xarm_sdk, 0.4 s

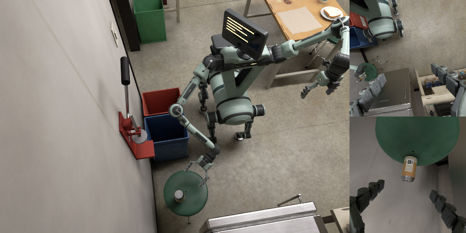R 651 -423 615, 49 -69 -53, 83 56 4, 116. L 467 215 1115, 0 0 -100, 0 100 0, 116. Camera 1014 -516 2095, -49 3 -87, 15 99 -5
right.set_servo_cartesian([651.0, -423.1, 615.2, 175.9, 57.9, 120.5])
right.set_gripper_position(850)
left.set_servo_cartesian([466.9, 214.8, 1115.3, 180.0, 0.1, 180.0])
left.set_gripper_position(850)

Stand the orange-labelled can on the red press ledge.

right.set_servo_cartesian([669.1, -431.8, 588.4, 178.5, 62.4, 119.8])
left.set_servo_cartesian([466.9, 215.0, 1115.2, 180.0, 0.0, 180.0])
